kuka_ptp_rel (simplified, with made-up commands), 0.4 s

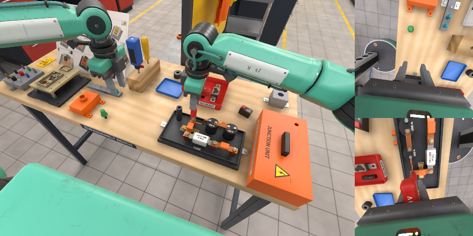R joints 87 5 -83 90 -93 96 -6, 528 104 133, 0 0 -100, -100 -2 0, 21. L joints 123 68 -119 119 102 -86 -47, 482 355 170, 0 0 -100, 100 -7 0, 34. Torso joints 657. Base. Camera 128 27 543, 60 21 -77, 32 -95 0

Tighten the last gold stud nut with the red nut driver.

R: PTP_REL {A1 0.53, A2 0.20, A3 -0.34, A4 0.30, A5 0.63, A6 0.00, A7 -50.71}
R: GRIP(0.0)
L: PTP_REL {A1 0.22, A2 -0.04, A3 0.14, A4 -0.07, A5 0.24, A6 -0.27, A7 -0.02}
SET_torso({t1 -2.5})
